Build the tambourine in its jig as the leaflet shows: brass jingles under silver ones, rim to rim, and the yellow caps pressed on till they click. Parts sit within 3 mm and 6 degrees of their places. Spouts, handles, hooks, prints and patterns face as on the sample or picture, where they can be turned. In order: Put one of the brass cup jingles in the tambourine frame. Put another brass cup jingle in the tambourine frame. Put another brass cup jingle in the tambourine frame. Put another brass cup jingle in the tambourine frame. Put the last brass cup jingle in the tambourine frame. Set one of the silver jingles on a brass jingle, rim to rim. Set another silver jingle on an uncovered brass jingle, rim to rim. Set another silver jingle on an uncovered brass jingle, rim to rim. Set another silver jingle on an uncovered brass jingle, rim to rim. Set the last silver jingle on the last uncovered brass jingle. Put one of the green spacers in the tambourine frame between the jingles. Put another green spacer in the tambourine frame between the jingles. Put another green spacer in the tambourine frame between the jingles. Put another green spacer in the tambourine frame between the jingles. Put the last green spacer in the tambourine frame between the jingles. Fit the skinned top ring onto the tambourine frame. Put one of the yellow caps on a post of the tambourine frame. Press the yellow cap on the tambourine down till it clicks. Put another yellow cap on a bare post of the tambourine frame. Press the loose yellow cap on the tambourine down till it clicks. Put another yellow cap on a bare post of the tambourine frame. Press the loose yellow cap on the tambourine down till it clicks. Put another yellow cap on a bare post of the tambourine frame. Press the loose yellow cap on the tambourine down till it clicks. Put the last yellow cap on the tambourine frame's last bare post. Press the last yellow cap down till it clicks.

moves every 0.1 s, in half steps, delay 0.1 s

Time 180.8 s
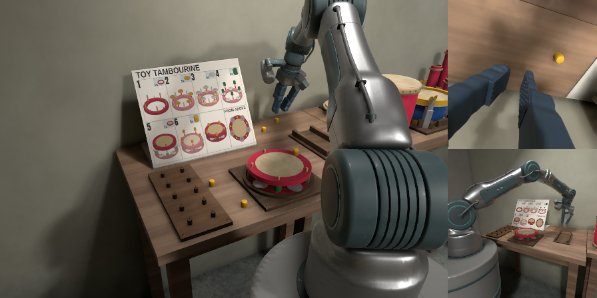C529 R544613525478596515410486458019e552522424

R497526539
R500514523
R498504509
hold
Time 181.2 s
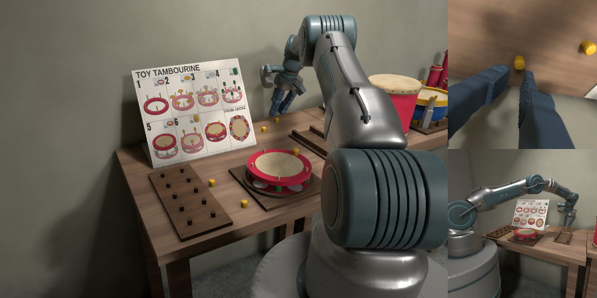C529 R543618531477596516411486457019e553533428

hold
hold
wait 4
R498496496
hold
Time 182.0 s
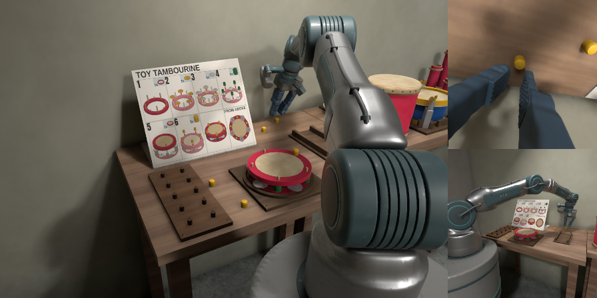C529 R543618531477596517411486457019e553532428

hold
hold
R498506496
R497516495
R497522495
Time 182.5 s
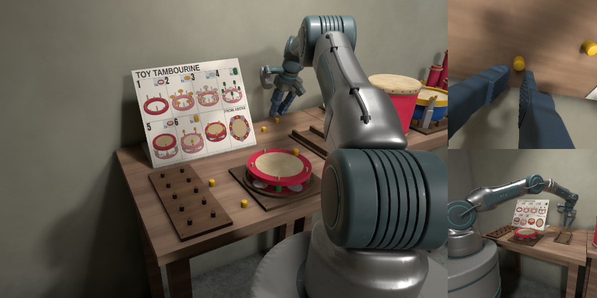C529 R543620531477596517411486457019e552533428

R498520496
R498514496
R500508497
hold
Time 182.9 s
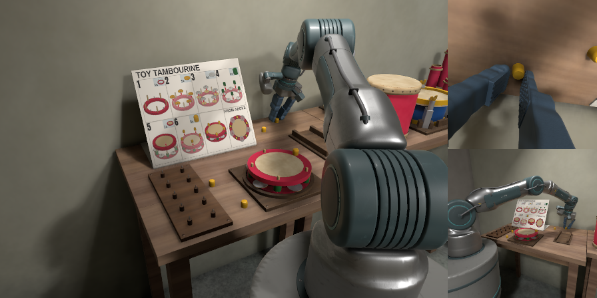C529 R543623531477596517411486457019e552534428

hold
R498496499503500500495
hold
R498496496500500500500
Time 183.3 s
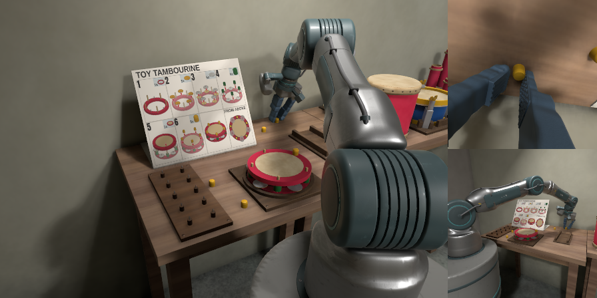C529 R543623531477596518411486457016e552533428

hold
hold
R500492497
R500484497
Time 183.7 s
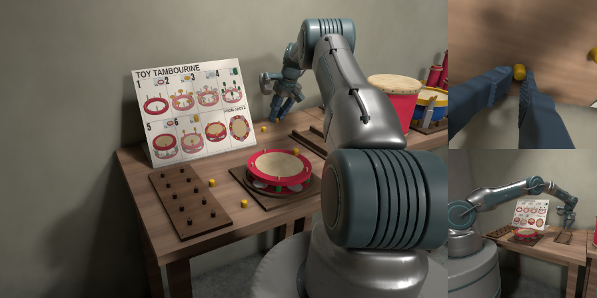C529 R543623531477596517411486457015e552534428

R500474497
R498470496
R498478496
hold
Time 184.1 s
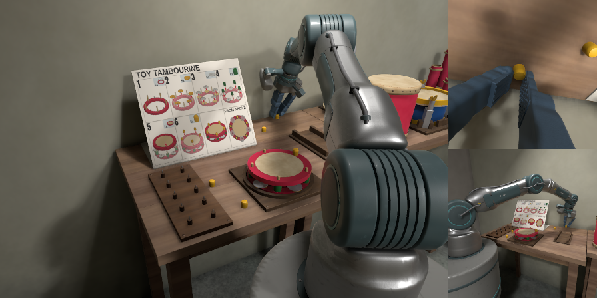C529 R543618531477596517411486457015e552531427

hold
R497486490
R493472479500496500500
R487452459500484500500
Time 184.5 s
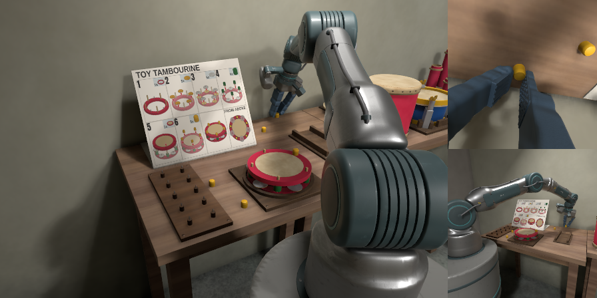C529 R542616529477596517411486456015e552527426

R482444439500472500500
R478448419500466500500
R473464405498464499500
R470480397498462499500
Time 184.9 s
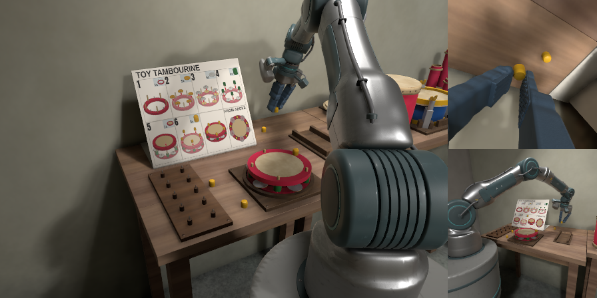C529 R538606513473596512424487436015e551508417

R468492395498460499500
R471496395499462502500
R471498395497462500500
R472498394498462499500
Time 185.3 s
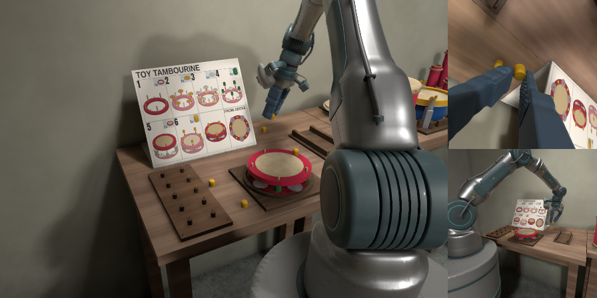C529 R532605491471596504445487417015e548494406

R469498394498462499500
R469498394497462500500
R471498395497462500500
R472500396497462500500
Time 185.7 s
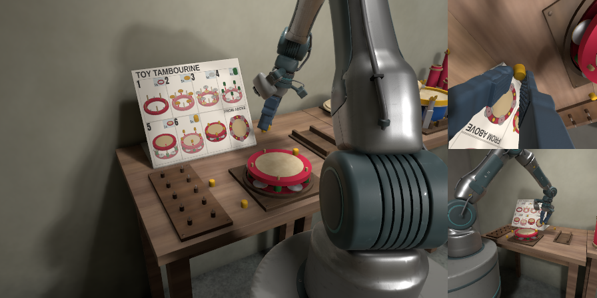C529 R525605468471596496471487405015e545484395

R473500399497464500500
R477500413498472499500
R479502430500480500500
R486502450
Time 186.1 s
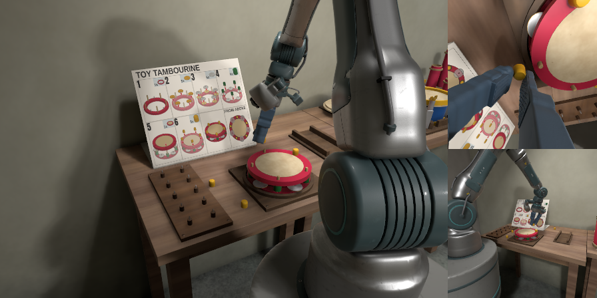C529 R520606449473596490492487401015e543478387

R492502471
R497500488
R499498494
hold
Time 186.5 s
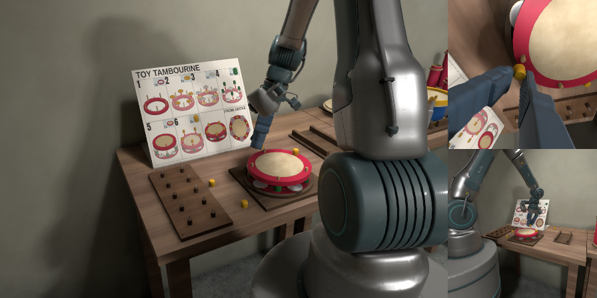C529 R519606446473596489493486401015e542477385

hold
hold
hold
R500498500
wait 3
R509498495
